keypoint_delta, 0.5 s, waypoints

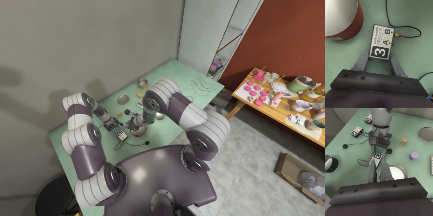R -234 666 311, -72 68 12, 15 -1 99, 18. L -344 820 322, 30 92 -27, -67 0 -75, 54. Base. Camera 844, 0 83 56, 100 0 0

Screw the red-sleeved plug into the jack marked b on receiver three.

R500500500 L502503501488501491510499508 B500500500
